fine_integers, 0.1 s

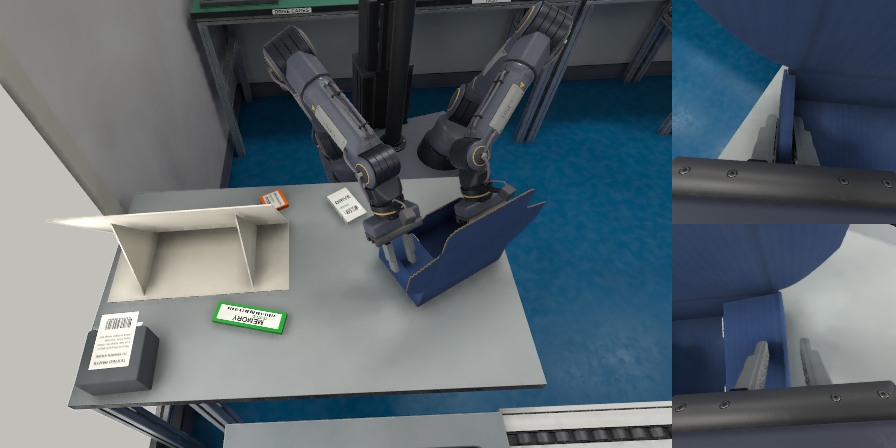R 515 -186 94, 49 13 -86, 25 -97 0, 34. L 487 45 26, 55 14 -82, 25 -97 1, 15. Base. Camera 946 -421 891, -58 13 -81, 26 96 -4
51502,-18634,9384,-29462,-3781,-7961,3355,48671,4526,2589,-29105,-3816,-9139,1468,0,0,0

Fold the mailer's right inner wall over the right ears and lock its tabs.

52316,-17468,7419,-29297,-3903,-8301,3382,48835,4735,1891,-28895,-3832,-9417,1468,-1,9,-1
